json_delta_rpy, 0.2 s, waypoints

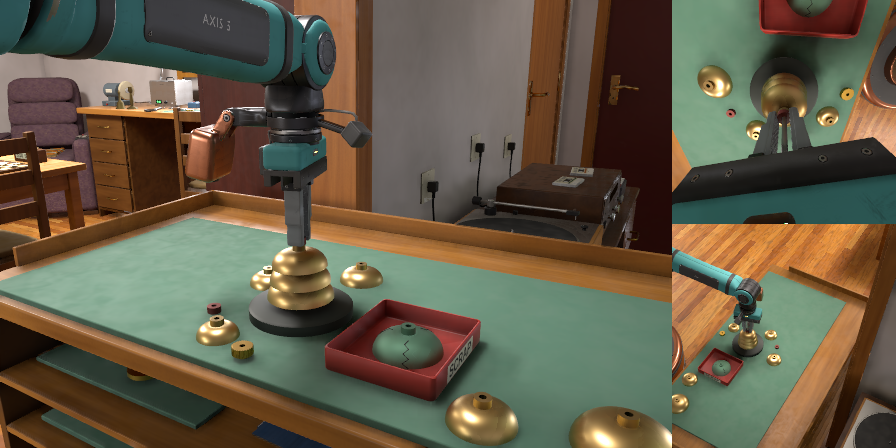R 735 34 122, 0 0 -100, -98 -22 0, 17. Camera 137 -337 341, 85 45 -28, 47 -89 -1

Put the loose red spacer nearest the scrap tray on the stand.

{"arm": {"position": {"x": 0.1, "y": 0.6, "z": -1.2}, "rotation": {"roll": 0.0, "pitch": 0.1, "yaw": 0.5}, "grip": 0.30}}
